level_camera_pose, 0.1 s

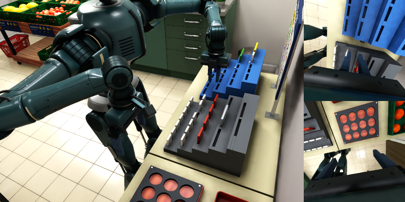R -104 473 437, 0 100 0, -45 0 -89, 110. L 220 588 853, 0 100 -1, 89 0 -45, 22. Base. Camera 756, -6 63 78, 100 10 0
R474618359500600500455500411110 L555647463500600499589500455022 B500500500

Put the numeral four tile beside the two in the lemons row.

L547655458499600499589501455022
